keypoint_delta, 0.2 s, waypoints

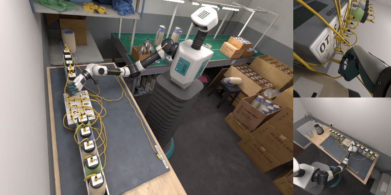R -367 720 703, -87 39 -29, 31 -2 -95, 0, tips 18 37 106, 19 52 108, 7 46 62, -10 43 56, -22 42 51. Base. Camera 870, 15 68 71, 98 -21 0

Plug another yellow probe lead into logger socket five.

R514500499499500505502500496t501512493i502488492m500500500r500501500l500500500 B500500500
